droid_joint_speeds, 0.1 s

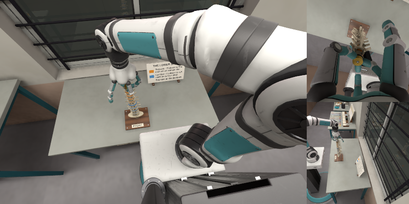R joints -39 -9 121 0 67 165, 352 238 386, 0 0 -100, -59 -81 0, 19, tips 0 -18 132, 90 -29 145, 10 13 132, -10 15 132, -88 -29 145. Torso joints 653. Base. Camera 5 177 861, 47 -8 -88, -16 -99 0

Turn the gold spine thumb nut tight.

[0.00, 0.00, -0.01, 0.00, 0.01, -0.08, 0.97, 0.000, -0.065, 0.040, 0.000, 0.000, 0.000, 0.038, 0.036, 0.040, -0.031, 0.058, 0.046, 0.000, 0.000, 0.000, 0.000, 0.000, 0.000, 0.00]
